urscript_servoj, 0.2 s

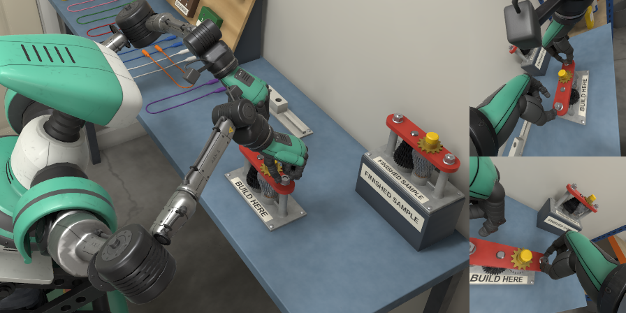R joints -2 123 58 113 92 -75 58, 589 -220 121, 5 0 -100, 99 -12 5, 5, tips 16 32 124, 16 59 126, 6 45 62, -10 43 56, -22 42 51. L joints 141 22 -77 95 90 -77 38, 558 -79 147, 4 -4 -100, -77 64 -5, 17, tips 15 -24 124, 15 -70 126, 6 -43 74, -10 -40 66, -21 -39 60. Torso joints 28. Base. Camera 208 -1051 1001, 23 70 -67, 95 -30 1
servoj([-0.0421, 2.1473, 1.0114, 1.9691, 1.6068, -1.3168, 1.0166]) # right
rq_move(241) # right
set_thumb([0.016, 0.032, 0.124]) # right
set_index([0.016, 0.059, 0.126]) # right
set_middle([0.006, 0.045, 0.062]) # right
set_ring([-0.010, 0.043, 0.056]) # right
set_little([-0.022, 0.042, 0.051]) # right
servoj([2.4590, 0.3825, -1.3382, 1.6511, 1.5682, -1.3432, 0.6706]) # left
rq_move(210) # left
set_thumb([0.015, -0.024, 0.124]) # left
set_index([0.015, -0.070, 0.126]) # left
set_middle([0.006, -0.043, 0.074]) # left
set_ring([-0.010, -0.040, 0.066]) # left
set_little([-0.021, -0.039, 0.060]) # left
set_torso([0.028])
set_base([0.000, 0.000, 0.0000])

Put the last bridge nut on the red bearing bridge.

servoj([-0.0423, 2.1504, 1.0124, 1.9676, 1.6091, -1.3174, 1.0151]) # right
rq_move(250) # right
set_index([0.016, 0.058, 0.126]) # right
set_ring([-0.011, 0.044, 0.055]) # right
servoj([2.4589, 0.3831, -1.3377, 1.6521, 1.5683, -1.3434, 0.6712]) # left
rq_move(211) # left
set_thumb([0.015, -0.025, 0.124]) # left
set_index([0.015, -0.069, 0.126]) # left
set_middle([0.006, -0.043, 0.075]) # left
set_base([0.000, 0.000, 0.0003])
